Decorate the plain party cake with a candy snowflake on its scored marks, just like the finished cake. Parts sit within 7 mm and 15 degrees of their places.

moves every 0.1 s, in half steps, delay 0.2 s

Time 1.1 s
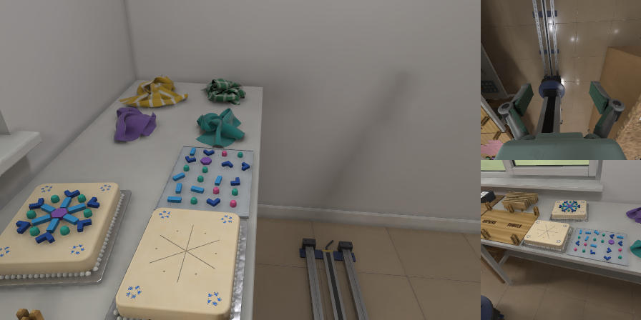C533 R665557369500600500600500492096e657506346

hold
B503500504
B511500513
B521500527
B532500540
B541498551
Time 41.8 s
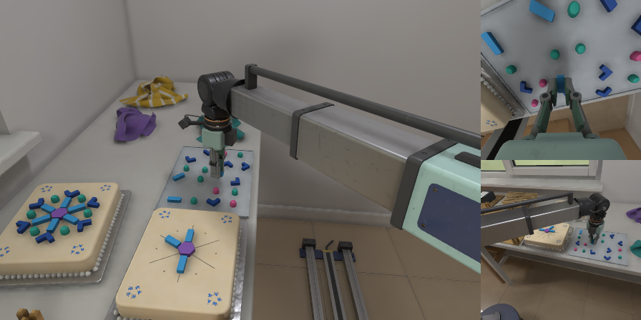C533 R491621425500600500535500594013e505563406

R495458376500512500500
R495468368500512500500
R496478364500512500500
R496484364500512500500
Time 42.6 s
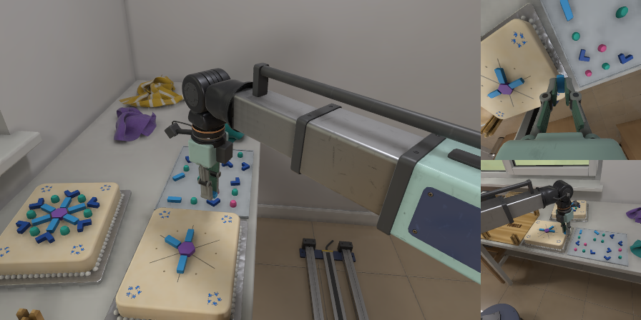C533 R489609386500600500547500588013e506552370

R495500368500512500500
R495502376500512500500
R497508397
R498516422498506502500
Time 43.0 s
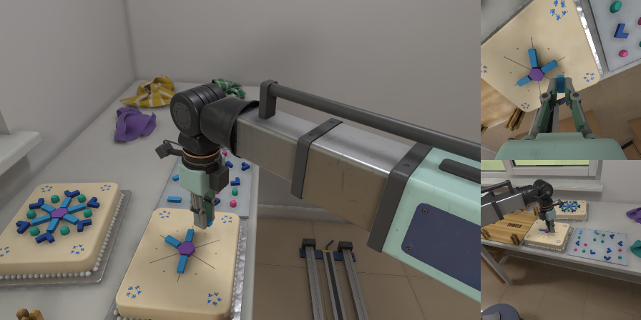C533 R488609364500600500553499585013e507552350

R498518451
R499516473
R498512489
hold
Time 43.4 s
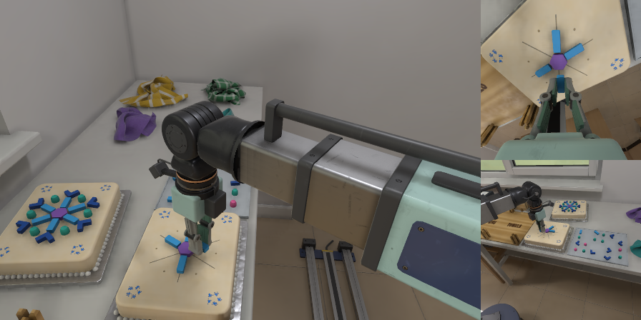C533 R488611352500600500556500583013e508553337

hold
hold
hold
R502512500
R502522500
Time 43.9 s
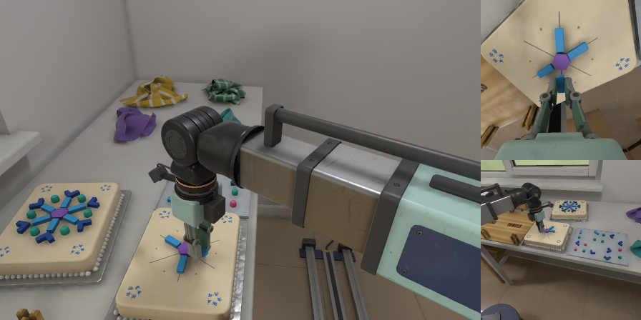C533 R487612351500600500556501583013e508554336

R502528498
R500528500
R500522500
R500516500500500498505
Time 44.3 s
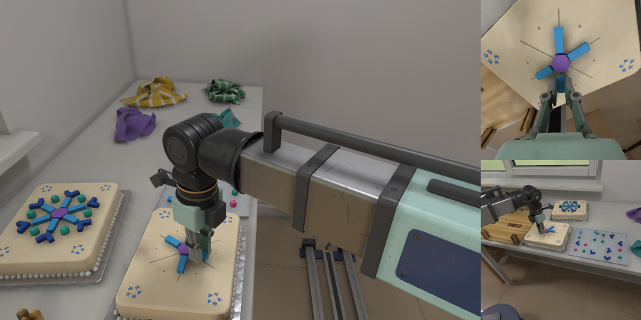C533 R488615351500600499556501583013e508556336

hold
R500504500
hold
hold
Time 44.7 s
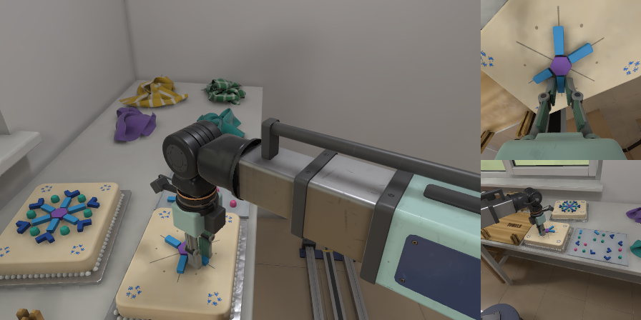C533 R488618351500600500556500583018e508559336

R500498500
R500492500
R500480500
R497468504
R490460520500492500500
R480458545500486500500
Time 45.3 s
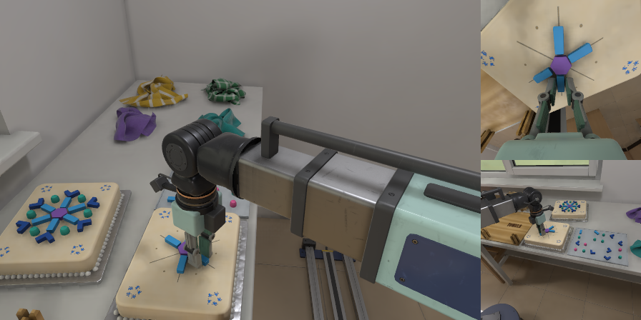C533 R488617351501600500556500583018e507558336

R467464579500476500500
R456476605500472500500
R446486623500468500500
R442494631500466500500
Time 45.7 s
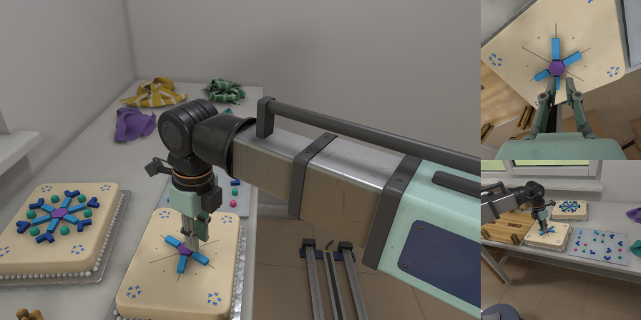C533 R485610357500600500551500586018e505553341

R442502631502464500500
R444508631502464500500
R444518629502466500500
R447528628500466500500
